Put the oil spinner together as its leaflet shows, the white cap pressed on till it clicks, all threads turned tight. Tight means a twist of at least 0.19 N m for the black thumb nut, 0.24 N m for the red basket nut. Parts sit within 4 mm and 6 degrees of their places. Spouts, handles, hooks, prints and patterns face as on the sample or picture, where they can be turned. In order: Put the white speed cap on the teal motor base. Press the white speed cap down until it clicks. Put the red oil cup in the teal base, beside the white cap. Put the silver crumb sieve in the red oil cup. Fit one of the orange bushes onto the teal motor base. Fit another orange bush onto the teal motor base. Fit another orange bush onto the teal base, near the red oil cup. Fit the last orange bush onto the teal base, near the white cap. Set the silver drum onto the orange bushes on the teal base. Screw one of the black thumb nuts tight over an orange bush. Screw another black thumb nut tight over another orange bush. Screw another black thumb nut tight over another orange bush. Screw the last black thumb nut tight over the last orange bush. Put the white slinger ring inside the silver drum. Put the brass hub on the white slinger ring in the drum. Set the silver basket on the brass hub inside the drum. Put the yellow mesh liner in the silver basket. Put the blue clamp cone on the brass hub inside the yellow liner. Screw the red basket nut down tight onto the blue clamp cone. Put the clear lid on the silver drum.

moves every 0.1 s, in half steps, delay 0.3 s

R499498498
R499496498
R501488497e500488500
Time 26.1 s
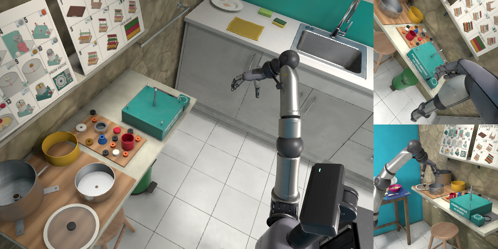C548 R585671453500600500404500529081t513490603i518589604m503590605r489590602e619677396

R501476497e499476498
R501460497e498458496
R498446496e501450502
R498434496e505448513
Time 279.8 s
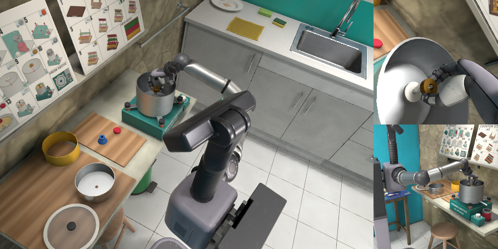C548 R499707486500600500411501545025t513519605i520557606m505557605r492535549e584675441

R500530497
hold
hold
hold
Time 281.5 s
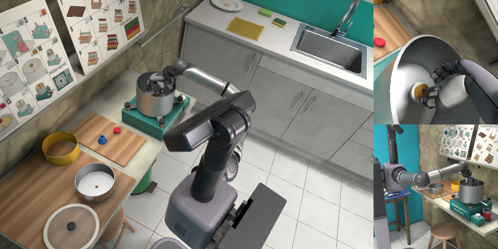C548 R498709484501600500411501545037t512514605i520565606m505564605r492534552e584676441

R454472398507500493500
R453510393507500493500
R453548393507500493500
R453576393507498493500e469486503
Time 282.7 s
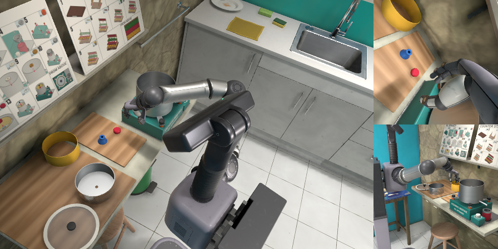C548 R478715441511599512411504545037t513514605i520563605m505564605r492534555e568662441

hold
hold
R499498499
hold
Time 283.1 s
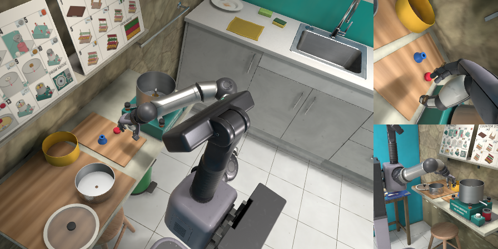C548 R475725434512598513410505544037t513514605i520563605m505564605r492534555e561661441

Rt500499500i500503500
Rt500488501i500515499m500508500r500500505
Rt499473497i499527496m500522498r499507525
Rt500461488i498535490m499537491r497540541
Rt498467486i498531487m498535489r498564531
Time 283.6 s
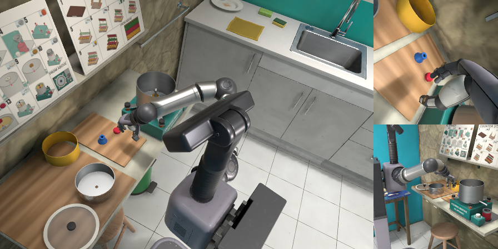C548 R475725434512598513410505544038t513514605i520565605m505564605r492534555e561661441

Rt498479486i498521488r499565510
Rt501491492m499513492
Rt502496496
Rr500509494
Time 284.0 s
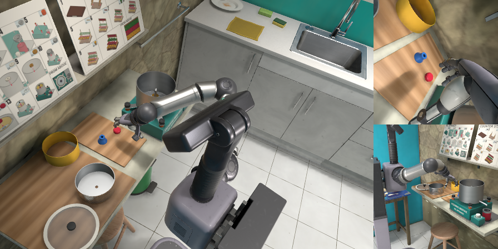C548 R475725434512598513410505544081t512478597i519600597m504597599r490566597e561661441

R495500487t500506505i500491507m500489508r500493506
R485504469503500497500t500512509i500488509r500490508
R472508440504500496500t500511508i500488509m500488509
R456512410507500493500t500508505i500489507m500495503e403468477
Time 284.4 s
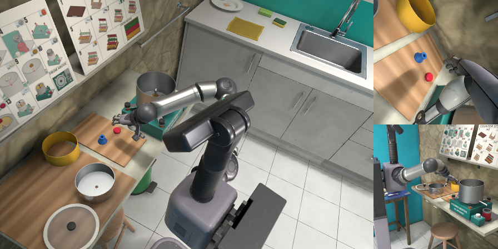C548 R475725434512598513410505544081t513469589i517610590m503610592r489608590e561661441

R447514385510500493500t500504503i500495503m500495503r500496503e378466463
R441516371510500493500t500504502i500496502m500496502e360468449
R438516363510500493500t500505502e354472435
R438518360508498491500t500500499i500496502m500498501e354480421
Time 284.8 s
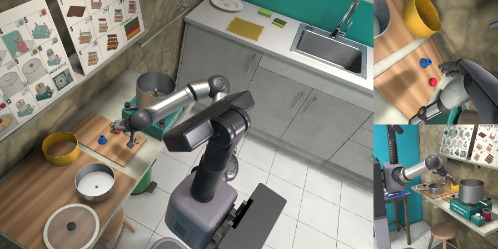C548 R471727425514598515411506544081t513481598i517595601m503597601r489597599e553658439

R439520358510498490500t500495497i500499501r500499500e359490410
R439518361510498490500t500500501i500501500e371500401
R446516374510498493500t500503501i500499500m500499500e391508406
R455512396508498494500t500501501i501500500m500500501
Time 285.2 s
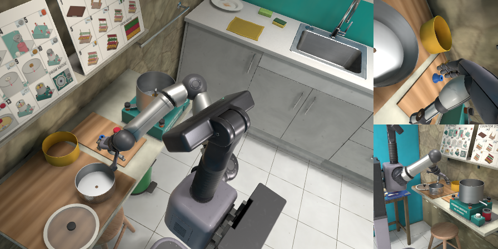C548 R463729407518596520411507545081t513485600i517593602m503594603r490594601e531653430

R470508427t500502501m500500501
R484504459501500499500t500501501i500501500m500501500
hold
R500500494
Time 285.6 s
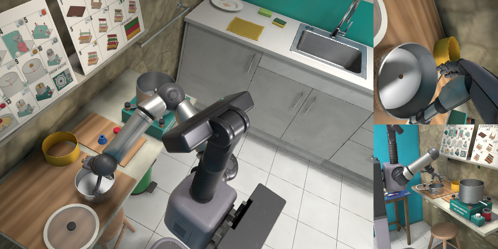C548 R454732388523594526411509544081t513485601i517591603m503593603r490593601e512653415

hold
Rm500499500
R500502500
R500516500
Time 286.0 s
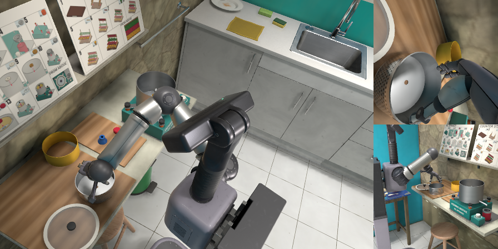C548 R452732382523594526411510545081t513486601i517593603m503594604r490593601e508654411

R499534501
R500554500
R500566500e476534496
R501568499e476538499
R501560499
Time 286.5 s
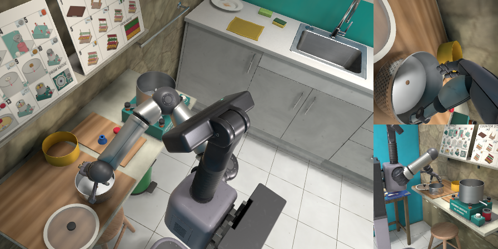C548 R452733383523594526411510545081t513486602i517593603m503593604r490593601e508655411

R501540499
R501522499
hold
hold
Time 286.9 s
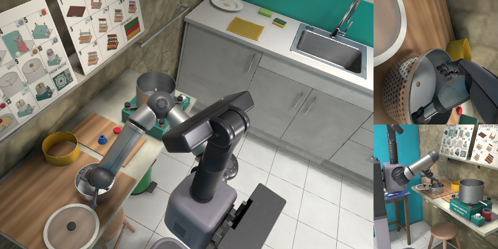C548 R452743383524594526411510545081t513486602i517593603m503593604r490593600e504660410

hold
hold
Rt500494497i500508495m500508495r500508495
R503500497t499487492i500514490m500513491r500514490
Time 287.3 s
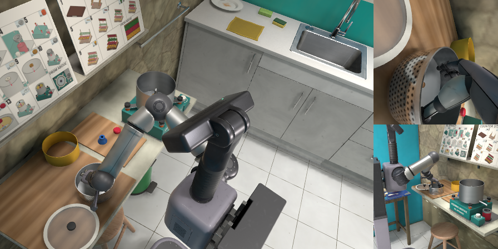C548 R452747383523594526411510544081t513486602i517593603m503593604r490593601e503662410

Rt499485489m500516488
R504502496t501486488i500511491m500508494r500508494
R504502496t501485487m500512493r500506495
R507502496t502482484i500506495m499515491r500508494
Rt501479481i500507494m499517489r499509493
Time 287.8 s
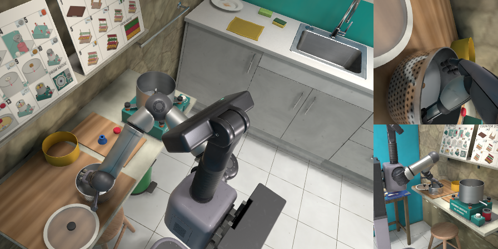C548 R452748383523594526411510544081t511482599i518604595m504599598r490603594e503662410

Rt502477479i500508494m499517488r499510492
Rt502474477m499518488r499510492
Rt503471474i500508495m499518487r499510492
Rt506468471m498519487r499510492
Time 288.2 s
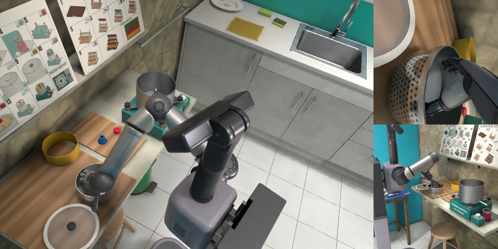C548 R453748382523594526411510544081t510485598i518607591m504603595r490606591e503662410

Rt508466468i501508494m498519486r498510492
Rt509464465m498520485r498511492
R504486507t510464464m498521484
R510470521t511463463i502508493m498522483
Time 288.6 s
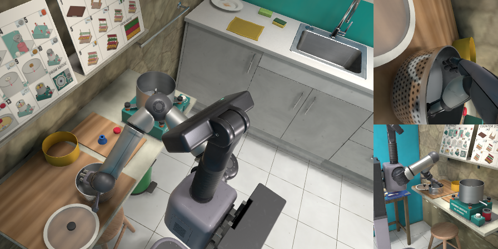C548 R453748382523594526411510544081t507487599i517608591m504604594r490608589e503662410

R521446542t514463463m497523483r498511491
R531424563t516463463i502509493m497523482r498512491
R538408578t515463463m497524481r497512490e589448560
R541398587i503509493m497524481e605450564
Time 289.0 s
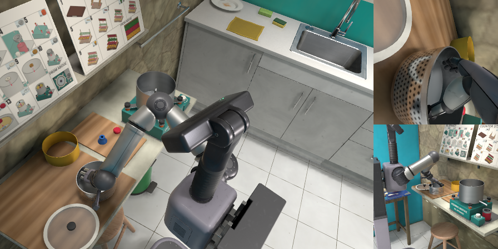C548 R453746384523594526411510544081t505487599i517608591m504605594r490609589e504661411

R544394590i503508493m497523480e612458563
R544392592t512462462m497523479e619462556
R544394592t512461462m497523478r497512490e618472550
R544394592i504508493r497511490e618480544
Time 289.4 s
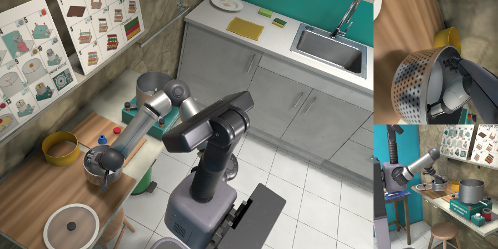C548 R458734394523594526411510544081t506488600i517610590m504608593r490610589e516653419

R546396594t512461462m496523478e617490537
R547398595e611498532
R547402598t511460463m496523478e605506526
R547404601r496510491e597514523
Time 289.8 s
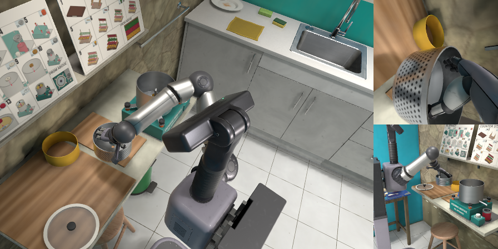C548 R466716411523594526411510544081t505489600i517611589m504609592r490611588e535648428

R547408604i505507494m496523477e590520519
R549412605t509460462i505506494e581522517
R552420611t509460462e572526514
R555428613i506506495e565528513
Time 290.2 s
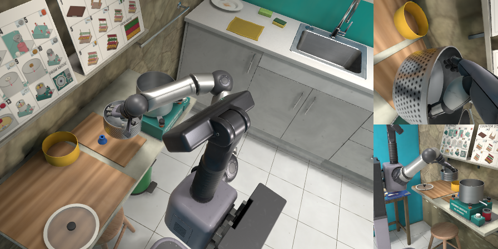C548 R474700427523594526411510544081t505489600i517611589m504609592r490612587e552648433

R558442619t511460463e560534513
R558454622i506506496e553536512
R559472626r497508492e546540513
R559490629
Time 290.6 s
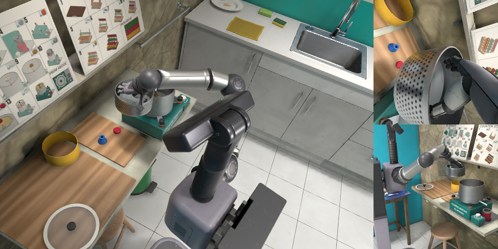C548 R482688445523594526411510544081t502490600i517611588m503610592r489612587e565652436

R559512626t512460463i506505496r497508493
R556526620
R549532602
R537530580t512460463r497507494
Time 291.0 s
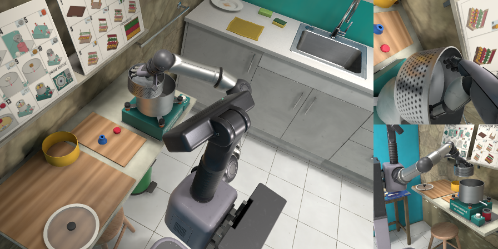C548 R491684465523594526411510544081t502490600i517611589m503610592r489612586e573658438

R522522549
Rt512460463
R504502507m497523478r498507495
Rt512460463i504505496r498506495
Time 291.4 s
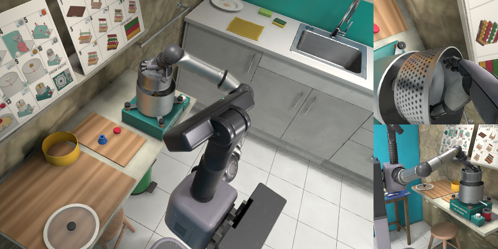C548 R499689482523594526411510544081t502490600i518611589m503610592r489612586e578664439

Rm498523478
Rt512460463r498506495
Rt512460463
R500500492501500499500t512460463r498506496
R501504487503500494500t512460463i504504496r498505496
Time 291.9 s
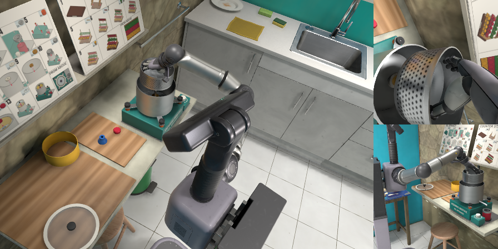C548 R500690484523594526411510544081t502490600i518611589m503610592r489612587e578665440

R503506486501500493500
Rt512460463i503504496r498505496
R501510493t512460463
R498522496t512460463
R500538497t512460463i502505497r498504497
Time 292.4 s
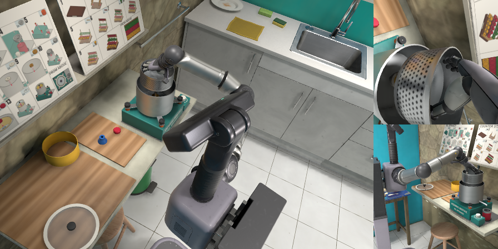C548 R500691483525593527411511544081t502490600i519610589m503610592r489612587e578665440

R500550497t512460463m499522478
R500556497t512460463
R500560497t512460463
R498558496t512460463i501505496e509526505
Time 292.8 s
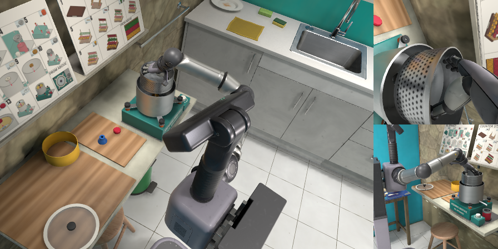C548 R500694483527593527411513545081t502490600i519610589m503610592r489612587e579666440

R500558497t512460463r499504497e509528505
R500554497t512460463r499503497
R500544497t512460463
R500530497
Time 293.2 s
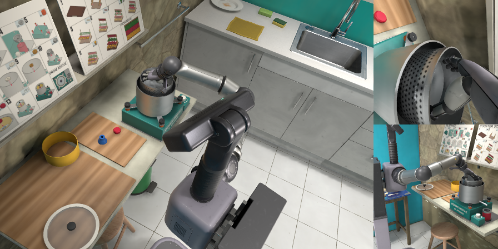C548 R500704483526593527411513545081t502490600i519610590m503610592r489612587e580670440

R498516496t512460463i501505496m500524477
hold
Ri500505496r500503498
hold
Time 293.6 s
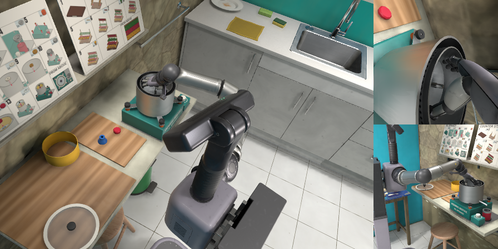C548 R500711483526593527411512545081t502489600i518610590m503609592r489612587e581673441

Rt512460463
Rt511471483i500496503m500509496r500496504
R499496499t511486497i499488509m501493507r500488510
R496498499t509493499i500487509m501490508r501488509
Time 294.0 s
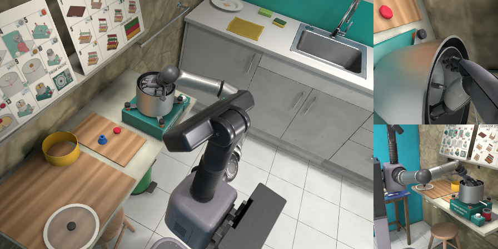C548 R500713482526593527411513545081t502489600i518610590m503609592r489612587e581673441

R496502499t506499500i500487509m501488508r501487509
R494500500t502510503i500494503m500497500r500494503
Rt501525506i499491503m500495501r500495503
Rt501535504i499486503m500493500
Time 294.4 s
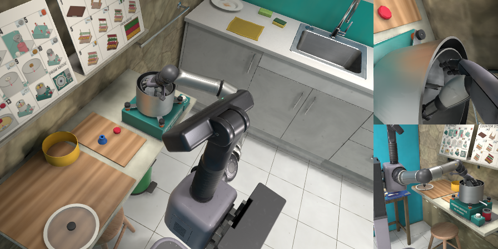C548 R499712483526593527411512544081t510485601i518601597m503603598r489602595e581673441

Rt501534501i499486503m500491502
Rt500482496i500505500m500500502r500497502
Ri501507500m500502502
Rt500471496i501506500m500501502r500497502
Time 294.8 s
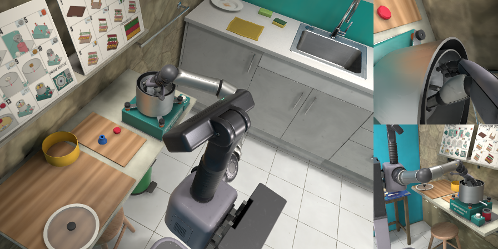C548 R499713483526593527411512544073t512506606i517589602m503595601r490595600e580672441

R500496497t500490498i500498501m500496503r500497501
Rt500501500m500499500
R500494497t500514503i500492502m500497500
Rt500499500i500499500m500498500
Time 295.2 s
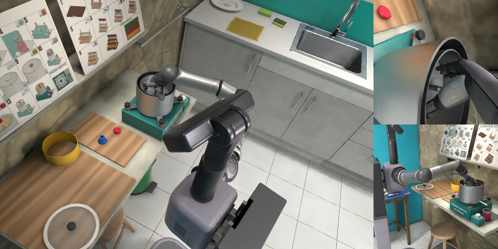C548 R499713483526593527411512544081t512491603i518591604m503592604r490592602e580672441

R499484499t500496499
R499466499i500504499
R494434494
R487404488
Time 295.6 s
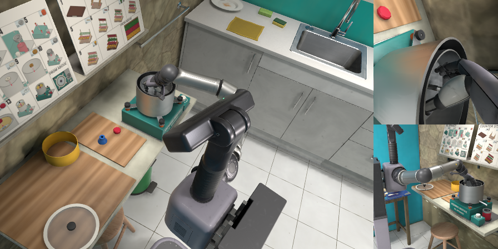C548 R499712483526593527411512544080t512495605i518586605m503589604r490590602e580672441

R474390478
R460394470500498500500
R443418456e449450493
R424448444499496501500
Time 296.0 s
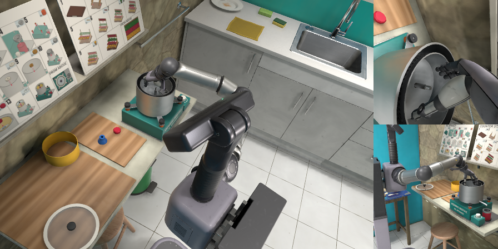C548 R498702482526593527411512545081t512490603i518589604m503589605r490590602e579669441

R408482431499496501500
R395508422499496501500
R385530415499496501500
R384544413499494501500e406480491
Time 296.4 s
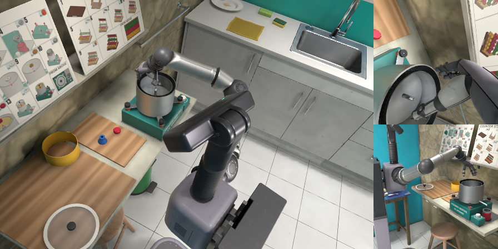C548 R489690476526593527411512543081t512490603i518589604m503589605r490590602e571661439

R384556413e402490489
R385562415496494502500e399496487
R388564415e395500482
R388566415497496503500e395504477
